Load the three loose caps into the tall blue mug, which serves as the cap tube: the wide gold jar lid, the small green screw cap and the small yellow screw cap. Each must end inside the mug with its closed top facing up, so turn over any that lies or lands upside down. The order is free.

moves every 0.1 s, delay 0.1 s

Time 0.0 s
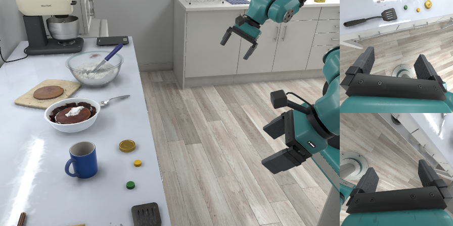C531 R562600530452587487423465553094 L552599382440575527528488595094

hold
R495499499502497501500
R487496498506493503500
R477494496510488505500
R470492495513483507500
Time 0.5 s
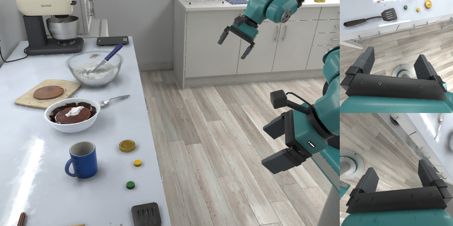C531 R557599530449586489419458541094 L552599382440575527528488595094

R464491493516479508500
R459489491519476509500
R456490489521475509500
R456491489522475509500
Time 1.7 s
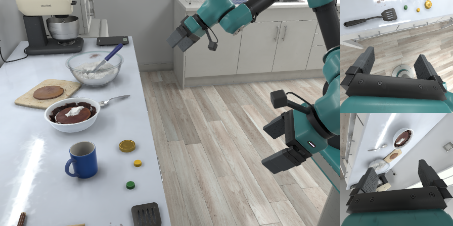C531 R502590513427568498470465411094 L552599382440575527528488595094

R464501482526478507500
R464502481527478507500
R465503481527478507500
R466505480528478507500
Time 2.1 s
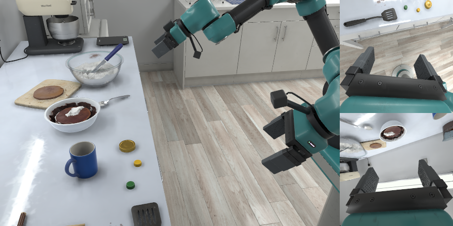C531 R486591505421561499504504400094 L552599382440575527528488595094

R468506480528479507500
R469507479528480507500
R470508478529480507500
R471510477530480507500
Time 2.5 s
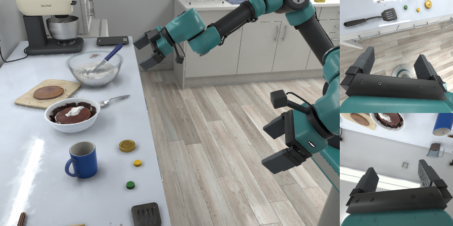C531 R472594496416554498532547417094 L552599382440575527528488595094

R472511478529481507500
R473512478529481506500
R475514477530482506500
R477516477530482507500
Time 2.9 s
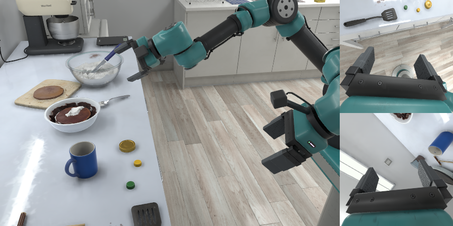C531 R460599486412547496545579459094 L552599382440575527528488595094

R478517477530482507500
R479518477531483507500
R480519476531483507500
R482520477531484507500
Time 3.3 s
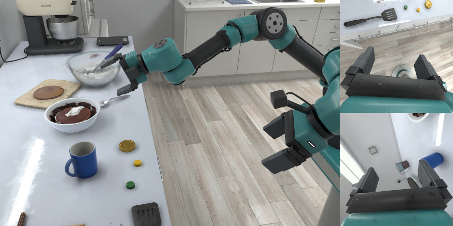C531 R450608475409541492540591512094 L552599382440575527528488595094

R483522477531484507500
R485523476531484507500
R486525476532484508500
R487526476532485508500
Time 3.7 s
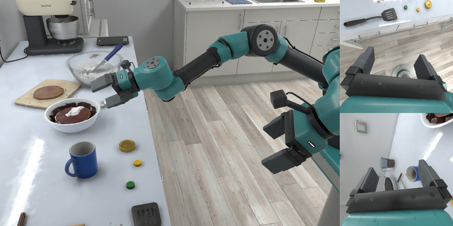C531 R444618465407536488522576561094 L552599382440575527528488595094

R489527477532485508500
R491526477532485508500
R492527479530487507500
R494526480527488507500
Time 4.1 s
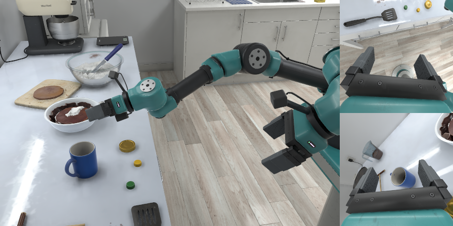C531 R439630455407532484498539592094 L552599382440575527528488595094

R496523483524489507500
R497520486521491506500
R498515489516494504500
R498513492512495503500
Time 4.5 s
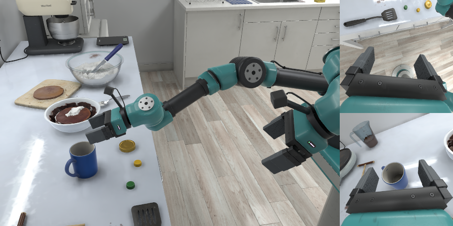C531 R438639449406530481482507598094 L552599382440575527528488595094

R499507495507497502500
R499503498503499501500
hold
hold
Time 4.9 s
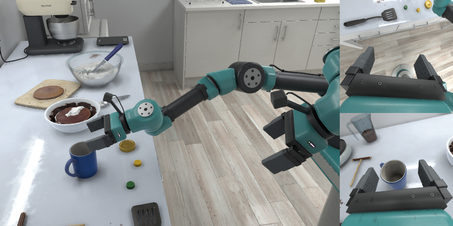C531 R438641447406529480479500598094 L552599382440575527528488595094

R500501499
R497505493
R494510487500499500500
R494515488
R494517494
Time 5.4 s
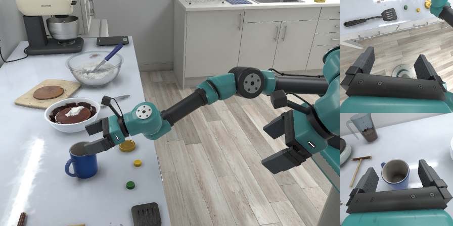C531 R436644444407529479478500598094 L552599382440575527528488595094

R495519497
R496519498
R496520499
R496519499
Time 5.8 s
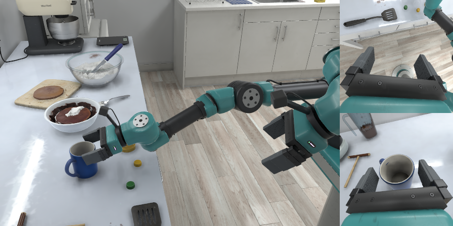C531 R434652442407529480478500598094 L552599382440575527528488595094

R497511500
R499504499
hold
hold
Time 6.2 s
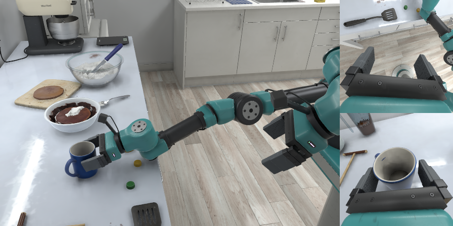C531 R433656442407529479478500598094 L552599382440575527528488595094

R500499500500500500460
R500500500500500500460
R500500500500500500460
R500500500500500500460
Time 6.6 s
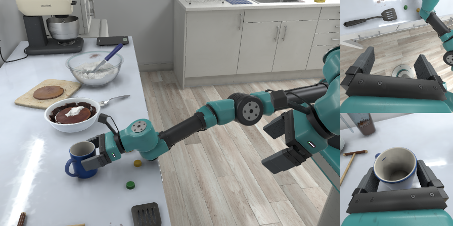C531 R433656442407529480479500598079 L552599382440575527528488595094

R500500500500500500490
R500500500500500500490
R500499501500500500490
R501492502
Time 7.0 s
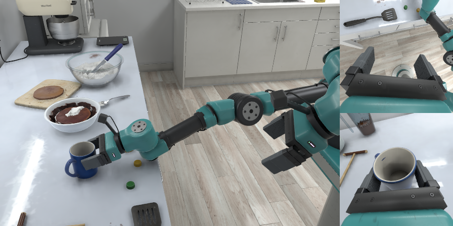C531 R433656442407529480479500598078 L552599382440575527528487595094

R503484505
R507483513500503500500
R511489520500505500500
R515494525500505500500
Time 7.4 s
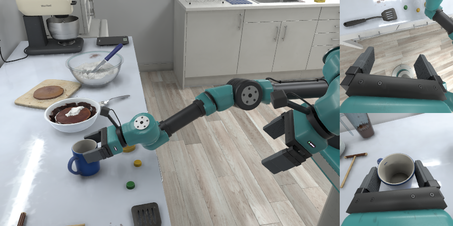C531 R436650447406529484483500598080 L552599382440575527528487595094

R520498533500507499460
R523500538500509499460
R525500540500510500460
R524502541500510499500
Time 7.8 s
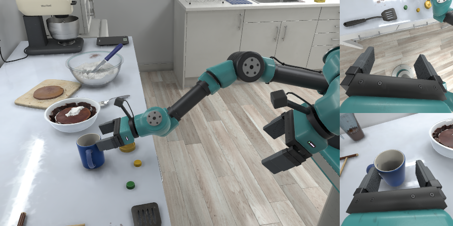C531 R446649462404529495495500600083 L552599382440575527528487595094

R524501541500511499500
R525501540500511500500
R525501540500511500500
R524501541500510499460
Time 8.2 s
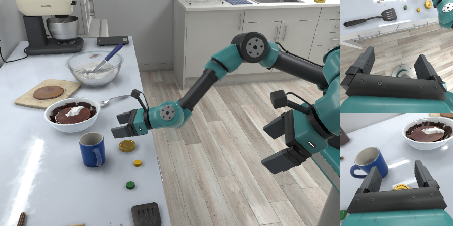C531 R457649480405529510510500599069 L552599382440575527528487595094

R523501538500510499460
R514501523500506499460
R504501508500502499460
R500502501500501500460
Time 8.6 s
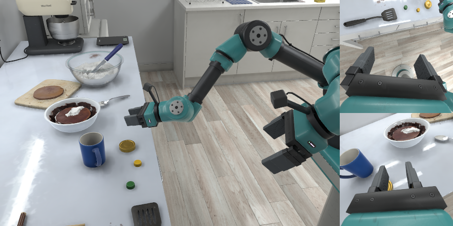C531 R463649490406529518519500598033 L552599382440575527528487595094

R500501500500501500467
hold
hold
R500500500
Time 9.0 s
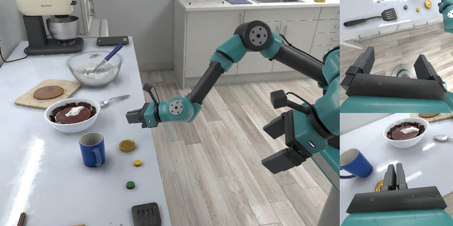C531 R463649490406529519520500598000 L552599382440575527528487595094

R496498496500499499528
R484493485500495497500
R473489474500492495500
R469488470500491495500
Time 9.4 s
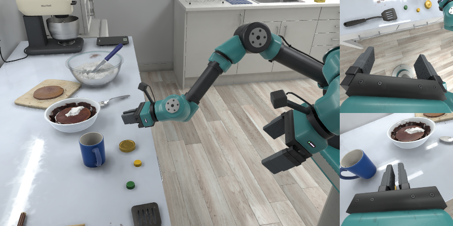C531 R457647484407533513513500599021 L552599382440575527528488595094

R469486469500490495500
R470487469500490494500
R471487471500491494500
R478490478500493496500
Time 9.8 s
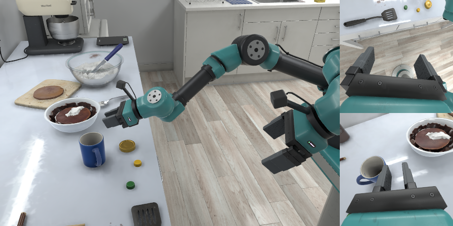C531 R443641471409542499499499600028 L552599382440575527528488595094

R484493484500495497500
R486494486500496498500
R486494485500496498500
R491496491500497498500
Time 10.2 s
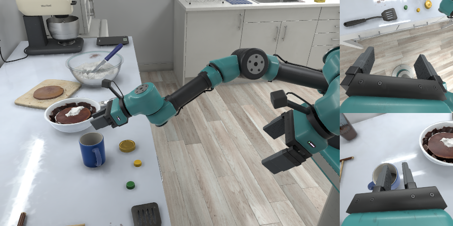C531 R437638465411545493492500600028 L552599382440575527528488595094

hold
hold
hold
R493511499
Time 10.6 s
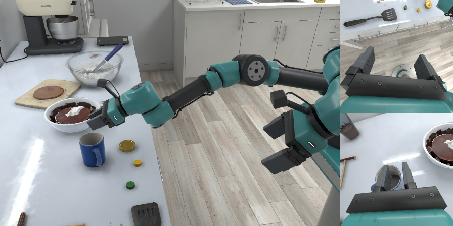C531 R436638464412546492491500600028 L552599382440575527528488595094

R486522499
R489526499
R496520500
R499512500
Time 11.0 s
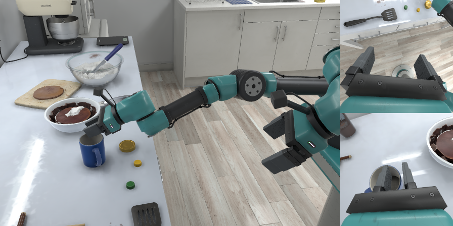C531 R432647464411546492491500600028 L552599382440575527528488595094

R500505499
hold
hold
R500500500500500500472
hold
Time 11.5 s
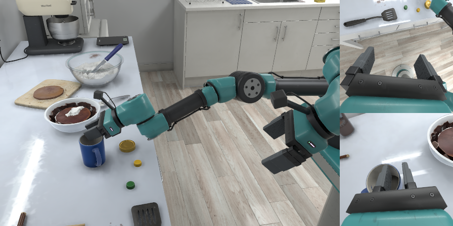C531 R432648463411546492491500600028 L552599382440575527528487595094

hold
hold
hold
hold
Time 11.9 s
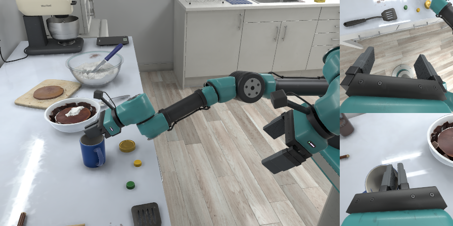C531 R432648463411546492491500600010 L552599382440575527528488595094

R500500501
R501495505500501500500
R504490512500504500500
R508490522500510501500
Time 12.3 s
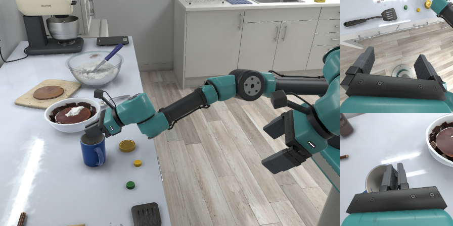C531 R433646466411546495494499600010 L552599382440575527528487595094

R512494530499515501500
R514497534499517500500
R515498535499518500500
R516499534499518500500
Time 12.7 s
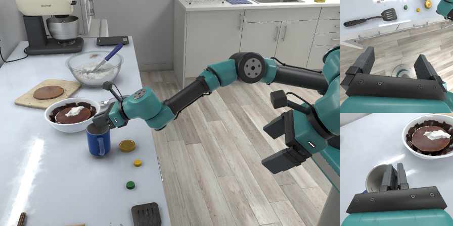C531 R439645480412545516518500598009 L552599382440575527528487595094

R516499534500518500500
R516499532500519499500
R517500529499519499500
R519499526499519500500
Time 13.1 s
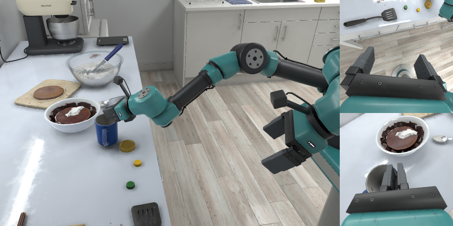C531 R446645494420545540544500590009 L552599382440575527528487595094

R520499524499519500500
R523499522500519500500
R526499521500519500500
R530500517499519500500
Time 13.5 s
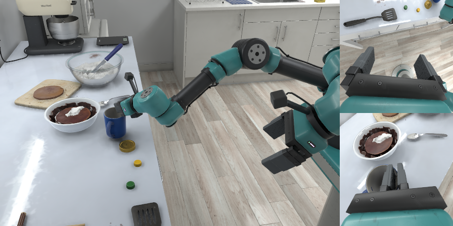C531 R456645504434545560567500574009 L552599382440575527528487595094

R531500513499518500500
R532499511499519500500
R532500509499519500500
R531502506500517499500
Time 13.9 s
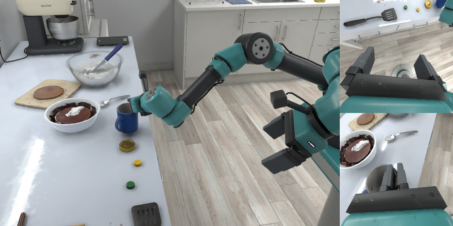C531 R470645510453545576585500553009 L552599382440575527528487595094

R528503505500516499500
R519507504499510500500
R510510502
R504507501
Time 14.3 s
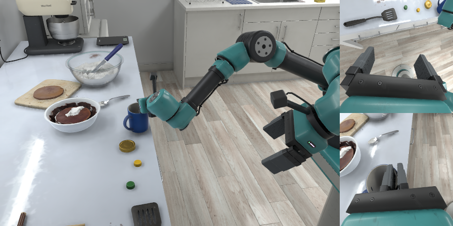C531 R478647512465545582592500540009 L552599382440575527528487595094

hold
hold
R500502500500500499540
R500502500500500499540
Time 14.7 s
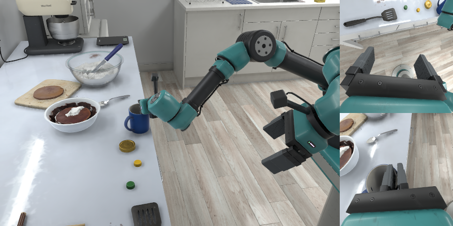C531 R479648512465545582592500540013 L552599382440575527528487595094

R499501500500500500540
R499500500500500500534
hold
hold
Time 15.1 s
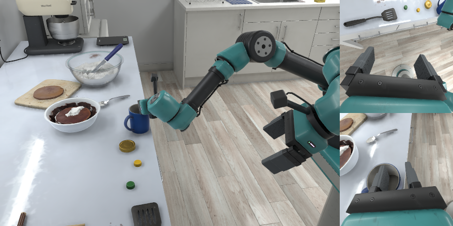C531 R478648512465546582592500540049 L552599382440575527528488595094

hold
hold
R500498499
R500486499
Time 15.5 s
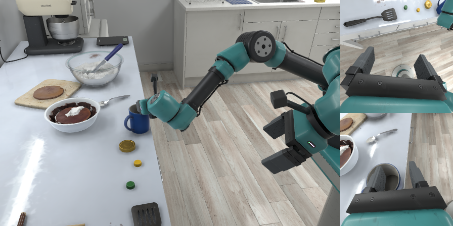C531 R478648512465546582592500540056 L552599382440575527528488595094

R499474497500499500500
R495474487498493498500
R490481475496487496500
R488484469495484496500
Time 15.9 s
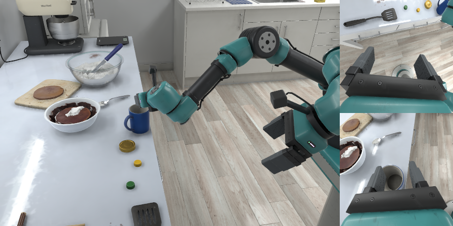C531 R476638506458549576587499549056 L552599382440575527528488595094

R487486468495483495500
R488489469495483495500
R488494469494483495500
R488503469494483495500
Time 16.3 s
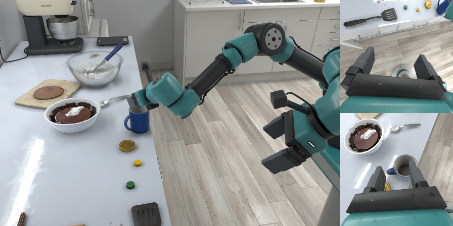C531 R471633492445558559572497569056 L552599382440575527528488595094

R488512469495483496500
R489527471496485496500
R490540473496487496500
R491547477496489497500
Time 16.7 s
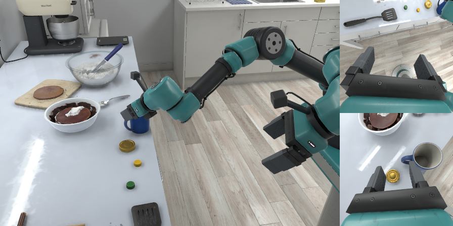C531 R466644479437566542554498584056 L552599382440575527528488595094

R493546480497490498500
R496530488498494499500
hold
hold
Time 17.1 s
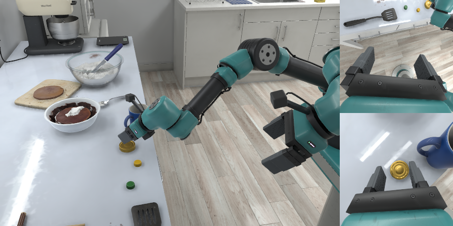C531 R464657474435568534546500589056 L552599382440575527528488595094

hold
R495510504500500500526
R490520507
R491521506
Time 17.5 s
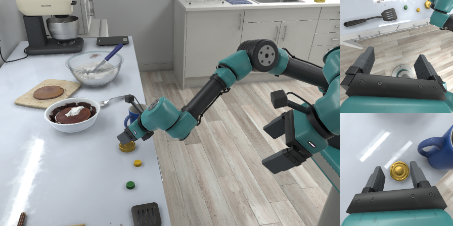C531 R462661475435568534546500589069 L552599382440575527528488595094

R495515502
R498513500
R500513500
R500507500
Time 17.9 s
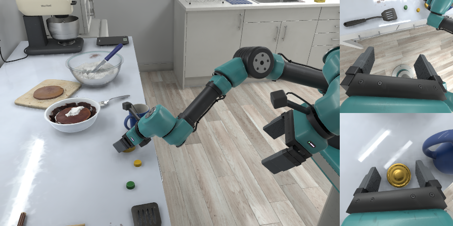C531 R460667476435568534546500589082 L552599382440575527528488595094

hold
hold
hold
R500500500500500499475
hold
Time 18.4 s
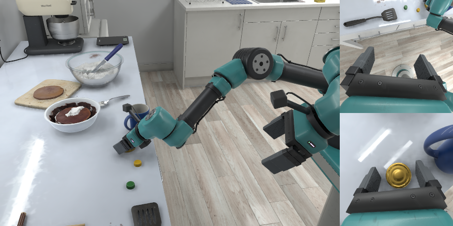C531 R460668476436569534546500589078 L552599382440575527528488595094

R500500500500500500500
hold
hold
hold
R501490502500499500497
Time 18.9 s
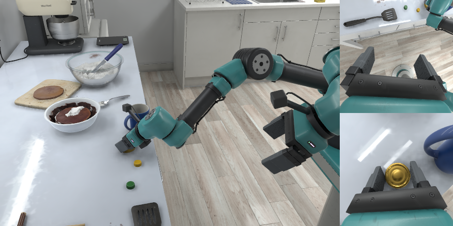C531 R460668476436569534546500589060 L552599382440575527528487595094

R502472506500497500500
R503459512500495500500
R505455519500492500500
R507456526500488500500
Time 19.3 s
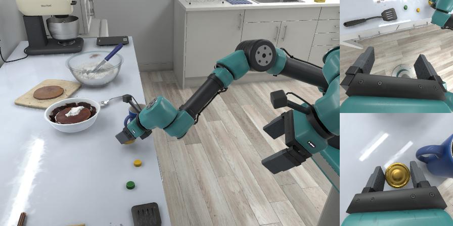C531 R461655480433568530541500591060 L552599382440575527528487595094

R508458531500486500500
R509468536500485500500
R511482539500483500500
R510498536500484500500
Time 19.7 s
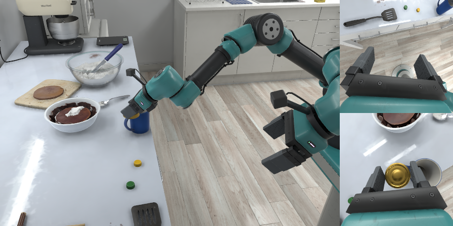C531 R465639494428568515520500598060 L552599382440575527528487595094

R507510526500488500500
R504514516500492499500
R502507507
hold
